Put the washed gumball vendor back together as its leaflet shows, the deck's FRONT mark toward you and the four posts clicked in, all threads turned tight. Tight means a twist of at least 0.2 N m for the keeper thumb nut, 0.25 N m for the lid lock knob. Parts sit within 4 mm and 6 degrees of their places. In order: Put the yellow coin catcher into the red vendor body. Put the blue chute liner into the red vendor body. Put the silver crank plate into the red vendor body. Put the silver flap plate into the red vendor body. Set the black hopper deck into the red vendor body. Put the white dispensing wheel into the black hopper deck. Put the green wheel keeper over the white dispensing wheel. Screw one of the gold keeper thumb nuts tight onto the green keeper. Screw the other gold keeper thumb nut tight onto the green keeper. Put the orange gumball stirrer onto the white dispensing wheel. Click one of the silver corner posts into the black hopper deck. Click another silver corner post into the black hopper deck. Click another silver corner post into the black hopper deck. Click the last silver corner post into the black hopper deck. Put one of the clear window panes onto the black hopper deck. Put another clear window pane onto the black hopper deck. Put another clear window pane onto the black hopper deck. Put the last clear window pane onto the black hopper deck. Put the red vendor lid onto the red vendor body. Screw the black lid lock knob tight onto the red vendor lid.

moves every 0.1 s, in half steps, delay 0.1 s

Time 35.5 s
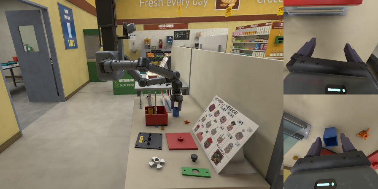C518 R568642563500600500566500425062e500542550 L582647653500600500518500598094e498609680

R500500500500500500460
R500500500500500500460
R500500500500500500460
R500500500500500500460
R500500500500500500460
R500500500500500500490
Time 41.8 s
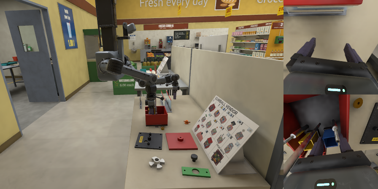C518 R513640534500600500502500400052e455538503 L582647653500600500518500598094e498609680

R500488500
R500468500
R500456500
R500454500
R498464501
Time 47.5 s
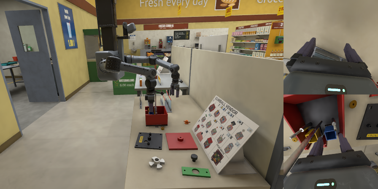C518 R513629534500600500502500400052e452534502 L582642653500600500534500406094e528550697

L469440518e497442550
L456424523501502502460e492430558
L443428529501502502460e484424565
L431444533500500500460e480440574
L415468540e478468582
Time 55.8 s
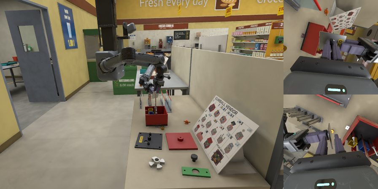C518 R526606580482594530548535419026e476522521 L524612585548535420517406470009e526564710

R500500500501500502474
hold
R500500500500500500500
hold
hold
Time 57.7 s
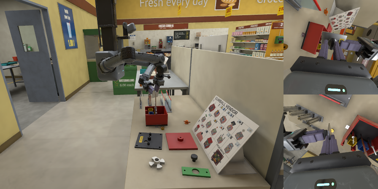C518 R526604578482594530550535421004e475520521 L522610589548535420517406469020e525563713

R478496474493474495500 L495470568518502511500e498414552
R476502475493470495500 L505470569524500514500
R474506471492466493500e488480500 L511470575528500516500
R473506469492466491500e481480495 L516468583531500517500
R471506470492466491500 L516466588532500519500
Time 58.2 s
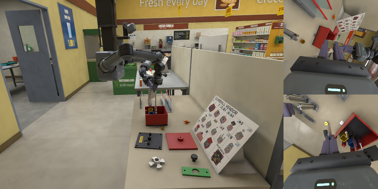C518 R520602570481597517571526435004e472515520 L521602608542554427527416453020e523543728

R471506470492464491500 L513466587533498520500
R473506469494464490500 L513468583532498519500e464428537
R473506469494466490500 L513470574528500516500e464442534
R474508471494466490500 L509478552520500511500
R472510472496464489500 L505486532513500506500
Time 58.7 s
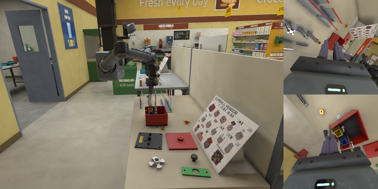C518 R512605561488599504593513465004e463512515 L525592632531579447539439432020e513521742

R472512472498464489500 L503494512507500505500
R474514471498466489500 L501498502
R476520475497470490500
R480524482498474492500
R489526488500484496500
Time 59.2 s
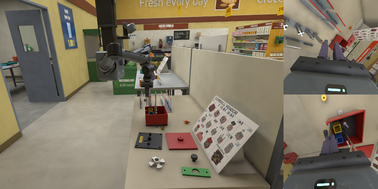C518 R505609554497600500600503494004e454515509 L525591635528582451541443429020e512520742

R494520494501492497500
R499510498
hold
hold
hold
hold
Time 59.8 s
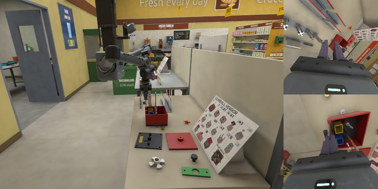C518 R503613553500600500600500502004e452518507 L525591635528582451541443429020e512520742

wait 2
R502502499
R501504497
R499508498
R500514500
R500518500
R500518500e506500503
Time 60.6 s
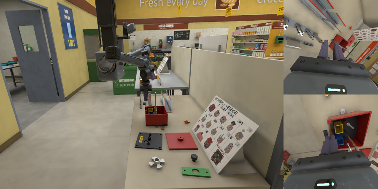C518 R503615552500600500600500502004e453519507 L525591635528582451541443429020e512520742

R502512499
R502506499
hold
hold
hold
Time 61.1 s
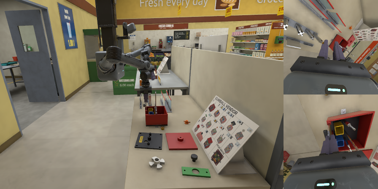C518 R504619552500600500600500502004e454520507 L525591635528582451541443429020e512520742

R500510500e502514496
R500526500e508532493
R500550500e515542494
R500568500e517550493
R500566500499502498500e516548495
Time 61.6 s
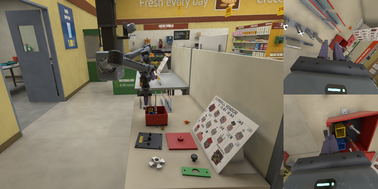C518 R504629552500600500600500502004e457528506 L525591635528582451541443429020e512520742

R500554500e512540497
R500534500e509530499
R500516500e500520496 L500500500
R500504500
hold
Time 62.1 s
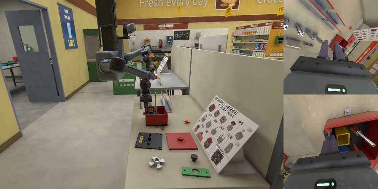C518 R504638552500600499600500501004e459535505 L525591635528582451541443429020e512520742

hold
R500504500500500500510
R500504500500500500508
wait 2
R499490498 L508500498
R499474498 L523500496
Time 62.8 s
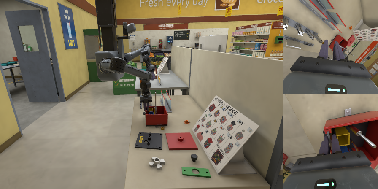C518 R504638552500600499600500501012e459536505 L525591635528582451541443429020e512520742

R499458510 L548500491
R498446529 L575500486
R493454552 L594498483
R489476580 L598498482e514504476
R486492600501500502514 L582500485
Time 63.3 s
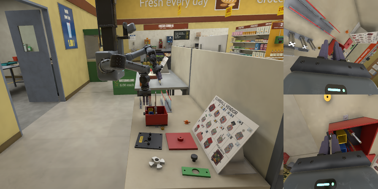C518 R502627561501600499600499501012e460531506 L544591631528582451541443429020e515523739

R484500608e579484561 L555500491
R484502608e581482571 L530500496
R484500608e579492577 L511500498
R484500608e574498580 L502500499
R486502607e569498592
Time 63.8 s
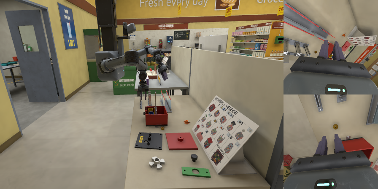C518 R497626594500600499600500501026e485527529 L554591630528582451541443429020e517524735

R486502607
R484500608
R483500607
R483502607
R485502606
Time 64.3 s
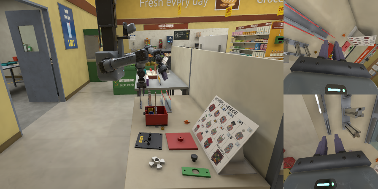C518 R494627621500600499600500501026e498528552 L555591630528582451541443429020e517524735

R486500603
R487500586e510494589
R493500560e500478564
R496500533e496476537
Re496486514
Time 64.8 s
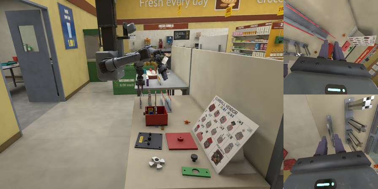C518 R490627645500600499600500501026e503526580 L555591630528582451541443429020e517524735

R500500500
hold
hold
hold
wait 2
R498514501
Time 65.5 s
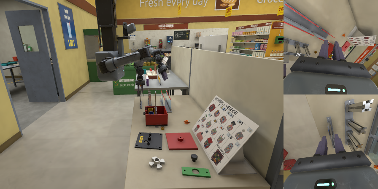C518 R490627645500600499600500501026e502525580 L554591630528582451541443429020e517524735

R498530501
R498542501502498499500
R498548501
R498542501500500500500
R498528501
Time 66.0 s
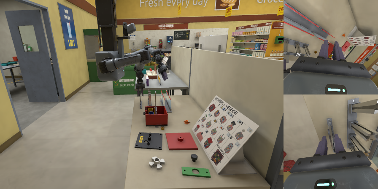C518 R490637645500600500600500502026e504531581 L554591630528582451541443429020e517524735

R500514500
hold
hold
R500498500500500500474
hold
hold
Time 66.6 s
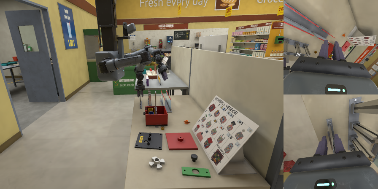C518 R490639645500600500600500502026e504534582 L554591630528582451541443429020e517524735

hold
hold
hold
hold
hold
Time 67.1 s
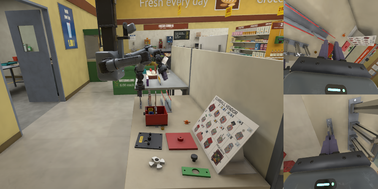C518 R490639645500600500600500502004e504534582 L555591630528582451541443429020e517524735

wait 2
R499480498
R500460496
R501444478
R504438456
R510446429
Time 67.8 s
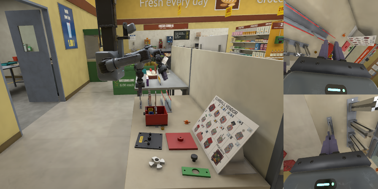C518 R490632643500600500600500502004e503529579 L554591630528582451541443429020e517524735

R511460408
R513468398
R513470395e458472392
R513470395e448472394
R514470397e440478396
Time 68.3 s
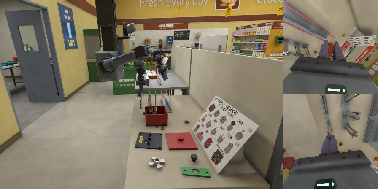C518 R493619615500600500600500502004e492518545 L554591630528582451541443429020e517524735

R513470398e433488400
R512470396e425490407
R513472395e419494413
R513474395e417500421
R513482395e419510429
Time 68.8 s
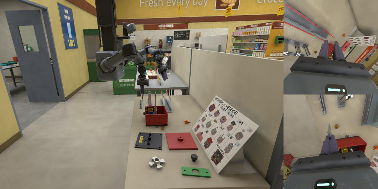C518 R497612589500600500600500502004e475516523 L554591630528582451541443429020e517524735

R515490394e422518437
R514496393e425522446
R516498392499500498500e427524454
R516500392e434526462
R514502393e444526470
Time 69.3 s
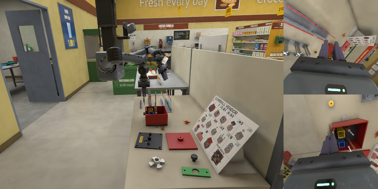C518 R501609559500600501600500502004e453521506 L554591630528582451541443429020e517524735

R514506400
R512510412
R509518439
R507520468
R505512488
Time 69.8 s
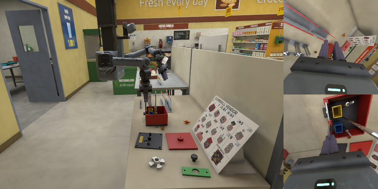C518 R503612534500600501600500502004e441528499 L554591629528582451541443429020e517524735

hold
hold
hold
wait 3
R500502500
R498504501
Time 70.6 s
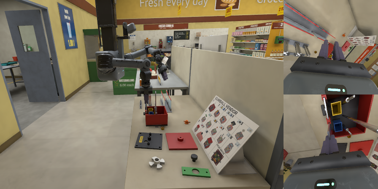C518 R504613532501600500600499502004e441529499 L554591630528582451541443429020e517523735

R498508501501500502500
R500514500
R500518500
R500518500
R500512500
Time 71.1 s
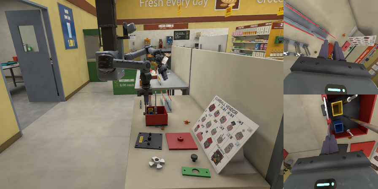C518 R504617532500600501600500502004e441530499 L555591630528582451541443429020e517523735

R500506500
hold
R500500500
hold
hold
R500512500
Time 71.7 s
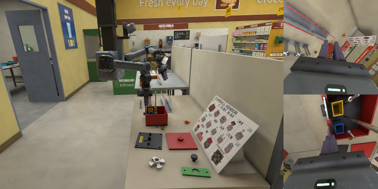C518 R504619533500600501600500502004e442531499 L554591630528582451541443429020e517523735

R500528500
R500550500
R500566500e515512503
R500566500e518516503
R502554499e511526498
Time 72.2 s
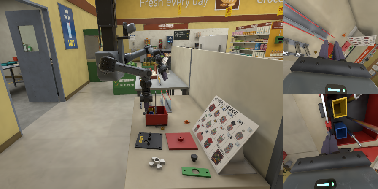C518 R504631533499600500600500502004e444534500 L554591630528582451541443429020e517524735

R500534500e507522500
R500516500e499514498
L500498500
hold
hold
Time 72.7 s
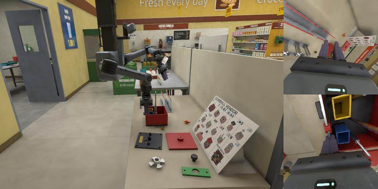C518 R504638533500600500600500502004e446538499 L554591630528582451541443429020e517524735

R500504500500500500510
R500504500500500500508
hold
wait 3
R500496500
R500486500
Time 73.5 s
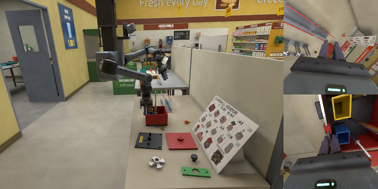C518 R504638533500600500600500502012e446538500 L554591630528582451541443429020e517524735

R501472497502502499500
R500456484504504500500
R500446468507508500532
R502458443512516500500
R504480424518522499500
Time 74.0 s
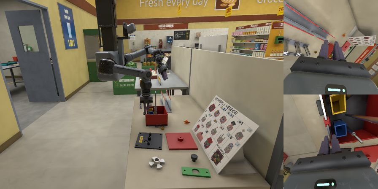C518 R504628527500600505600500497012e438537497 L554591630528582451541443429020e517524735

R506498411521524497500
R506510406521526497500
R506522406520526495500
R507530408520526495500e494506497
R507534408519526493500
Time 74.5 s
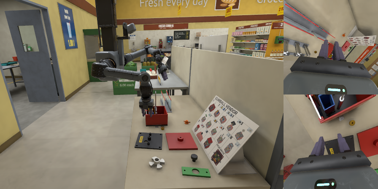C518 R506629505506597523597500475044e431542496 L554591630528582451541443429020e517524735

R508532410518526492500
R507534413518524492500
R507530420516522491500
R505522441510516494500
R502514464507510496500
